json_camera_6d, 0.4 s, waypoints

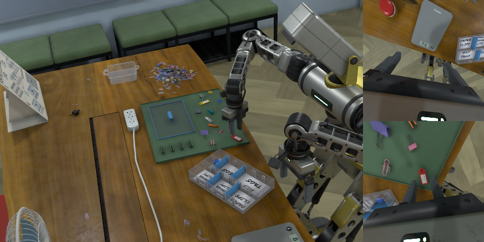R 227 35 1971, 10 81 57, 73 -45 51, 33. L 325 185 1348, 10 81 57, -37 -50 78, 110. Base. Camera 1238, -10 -81 -57
{"right": {"position": [0.227, 0.035, 1.971], "rotation": [-0.674, -0.369, 0.640, 0.732, -0.453, 0.510], "gripper": 0.033}, "left": {"position": [0.325, 0.185, 1.348], "rotation": [-0.922, 0.295, -0.250, -0.372, -0.503, 0.780], "gripper": 0.110}, "base": [0.000, 0.000, 0.000]}

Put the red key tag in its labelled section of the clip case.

{"right": {"position": [0.230, 0.063, 1.989], "rotation": [-0.668, -0.373, 0.644, 0.737, -0.449, 0.504], "gripper": 0.033}, "left": {"position": [0.325, 0.185, 1.348], "rotation": [-0.922, 0.295, -0.250, -0.372, -0.503, 0.780], "gripper": 0.110}, "base": [0.000, 0.000, 0.000]}
